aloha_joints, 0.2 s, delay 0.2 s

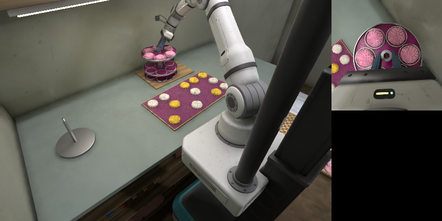R joints 19 46 73 37 61 82, 740 -113 988, 27 46 -85, 87 -49 1, 27. Torso joints 500. Base. Camera -183 499 1469, 61 -42 -67, -60 -80 -4
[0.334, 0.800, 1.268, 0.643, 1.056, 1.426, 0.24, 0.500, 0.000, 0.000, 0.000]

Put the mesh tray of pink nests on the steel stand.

[0.279, 0.680, 1.417, 0.658, 1.006, 1.450, 0.00, 0.500, 0.000, 0.000, 0.000]
